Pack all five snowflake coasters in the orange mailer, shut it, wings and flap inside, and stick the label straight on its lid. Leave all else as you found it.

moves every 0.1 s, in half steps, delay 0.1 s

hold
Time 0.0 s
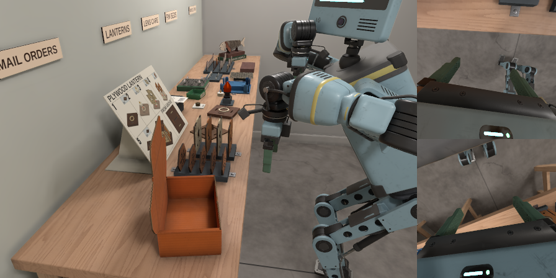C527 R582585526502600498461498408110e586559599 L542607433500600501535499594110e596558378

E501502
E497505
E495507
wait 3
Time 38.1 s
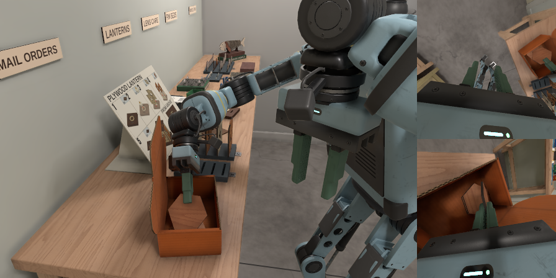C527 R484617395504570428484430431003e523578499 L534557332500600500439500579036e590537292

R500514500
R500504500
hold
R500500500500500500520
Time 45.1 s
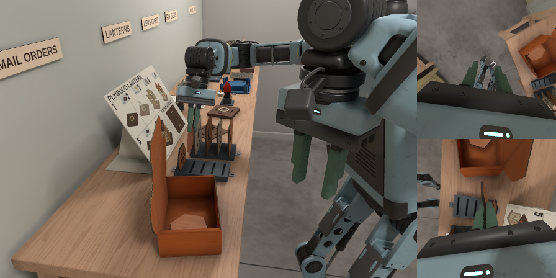C527 R484593451487592463405477477003e528555538 L534557332500600500439500579036e590536292

R500500424485452524500
R499506418485450524500
R498512412483450524500
R498516410483452524500
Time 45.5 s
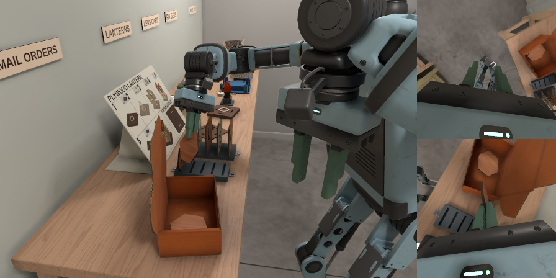C527 R484592435488584448425458449003e525559530 L534557332500600500439500579036e590536292

R498518410483452524500
R498518410483452524500
R500518413483454524500
R501516421484456522500
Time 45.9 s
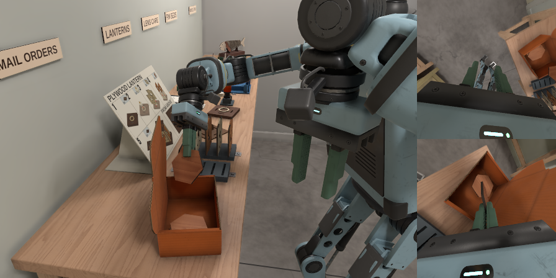C527 R483596415496576435456440433003e522566517 L534557332500600500439500579036e590536292

R499514440488466517500
R499508458491478513500
R500504480497488506500
hold
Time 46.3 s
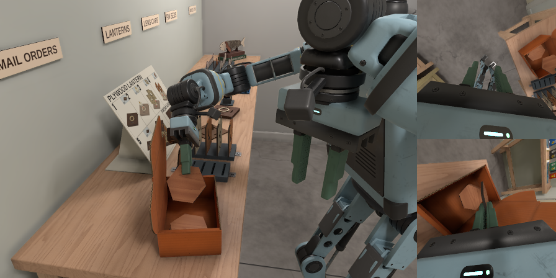C527 R483599401504569428483430431003e521570505 L533557332500600500439500579036e590536292

hold
hold
R502516496
R503536490498502500500
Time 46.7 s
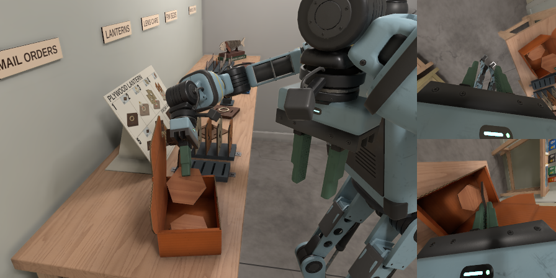C527 R483600400505569428484430431003e521570504 L534557332500600500439500579036e590536292

R502552484
R500556484
R501554488
R501546492500502500500
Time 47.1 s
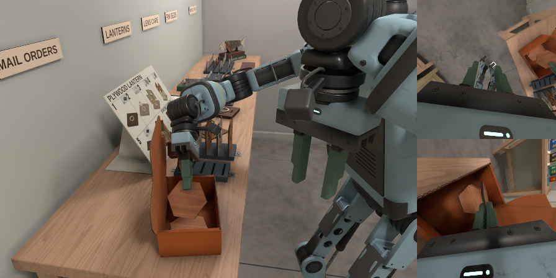C527 R484609397505569428484429431003e522575502 L534557332500600500439500579036e590536292

R502534496
R500526500500500502518
hold
R500504500500500500500
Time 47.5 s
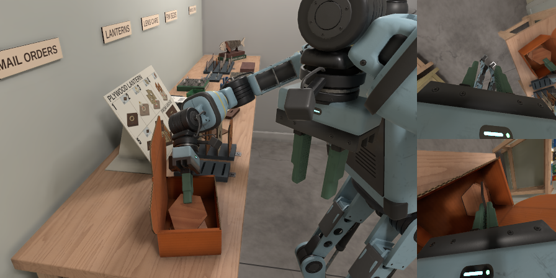C527 R484618396504569428484429431009e524578500 L534557332500600500439500579036e590536292

hold
R500500500500500500520
hold
hold
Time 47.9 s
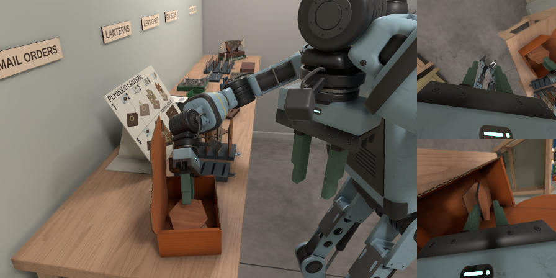C527 R484618396504569428484429431036e524579500 L534557332500600500439500579036e590536292

hold
R500500500500500500520
hold
R500498502
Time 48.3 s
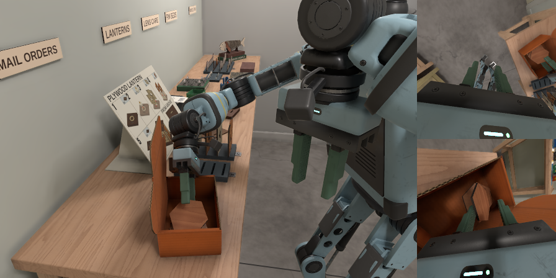C527 R484618396504569428484429431056e524579500 L534557332500600500439500579036e590536292

hold
R498500500500500500518
R500500500
hold
